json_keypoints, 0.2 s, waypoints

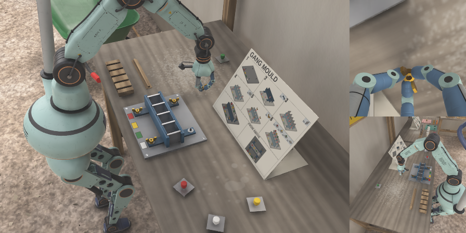R 494 -98 53, 4 1 -100, 81 58 4, 10, tips 0 -12 146, 13 7 147, -11 6 146. Base. Camera -88 -1179 1076, 27 66 -70, 92 -38 0
{"arm": {"points": [489.6, -99.2, 172.8, 482.1, -107.0, 52.3, 506.7, -89.4, 53.4], "thumb": [0.0, -12.1, 145.7], "index": [13.1, 6.8, 146.6], "middle": [-11.1, 5.7, 146.2]}, "base": [0.0, 0.0, 0.000]}

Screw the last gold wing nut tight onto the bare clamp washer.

{"arm": {"points": [448.6, -145.0, 177.9, 444.4, -151.0, 57.7, 456.9, -135.4, 58.1], "thumb": [0.0, -0.3, 139.5], "index": [-5.0, -3.3, 136.2], "middle": [5.0, -1.5, 136.4]}, "base": [0.0, 0.1, 0.000]}
